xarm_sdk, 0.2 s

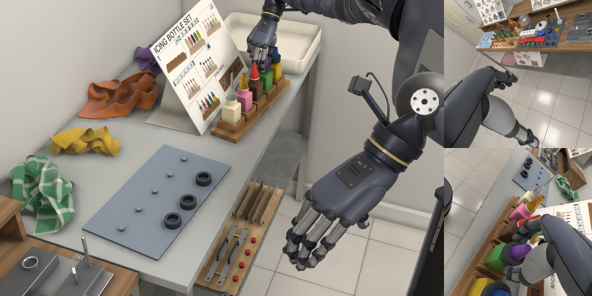R 64 -720 129, 1 0 -100, 82 57 0, 47, tips 15 16 125, 24 78 126, 6 77 125, -10 40 66, -21 39 59. L 498 201 437, 0 0 -100, -100 0 0, 96, tips 15 12 123, 21 -106 124, 4 -106 125, -13 -107 122, -28 -104 102. Camera 856 610 997, -34 -71 -62, -90 44 0
right.set_servo_cartesian([63.8, -720.4, 128.9, 179.8, 0.3, 124.9])
right.set_gripper_position(413)
right.move_thumb(15.0, 15.8, 124.5)
right.move_index(24.2, 77.5, 125.7)
right.move_middle(6.3, 77.5, 124.9)
right.move_ring(-9.7, 40.1, 65.7)
right.move_little(-21.4, 39.3, 59.5)
left.set_servo_cartesian([497.9, 200.8, 436.9, -180.0, 0.0, -90.0])
left.set_gripper_position(850)
left.move_thumb(15.1, 12.0, 123.1)
left.move_index(21.1, -105.7, 124.2)
left.move_middle(4.0, -106.2, 125.3)
left.move_ring(-12.5, -106.9, 121.5)
left.move_little(-28.1, -104.4, 102.2)

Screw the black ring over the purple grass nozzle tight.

right.set_servo_cartesian([63.9, -720.6, 129.7, 179.8, 0.3, 129.4])
right.set_gripper_position(412)
right.move_thumb(15.1, 15.9, 124.6)
right.move_index(24.2, 77.3, 125.7)
right.move_middle(6.2, 77.5, 124.9)
right.move_ring(-9.7, 40.1, 65.8)
right.move_little(-21.4, 38.8, 59.7)
left.set_servo_cartesian([498.1, 201.2, 436.7, -180.0, 0.0, -89.9])
